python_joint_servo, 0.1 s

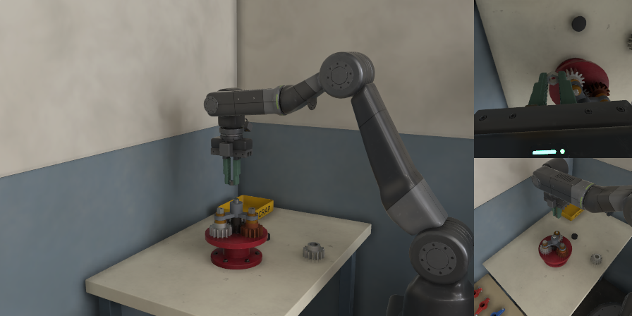R joints 11 39 57 0 85 -96, 622 -173 988, 0 0 -100, -100 8 0, 16. Torso joints 349. Base. Camera 103 1085 1347, 36 -91 -21, -93 -37 -1
arm.servo_j([0.188, 0.674, 0.989, 0.003, 1.479, -1.674])
arm.gripper.move(0.016)
torso.move(0.349)
base.move(0.000, 0.000, 0.000)

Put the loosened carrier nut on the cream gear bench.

arm.servo_j([0.215, 0.730, 0.955, -0.004, 1.456, -1.304])
arm.gripper.move(0.000)
